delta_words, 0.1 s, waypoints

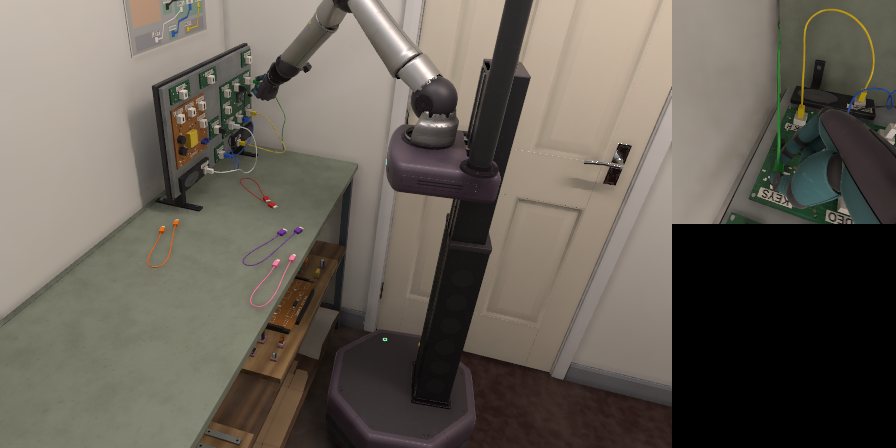R -238 532 1749, -62 0 78, 0 100 0, 0, tips 14 36 124, 16 57 125, 6 44 63, -10 41 57, -22 42 51. Base. Camera 1667, 4 53 85, 100 -7 0

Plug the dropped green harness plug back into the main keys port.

R right 11 near 4 tipaway 0 close 1t504525489i505476488m500501500r500502499l500500501 B500500500
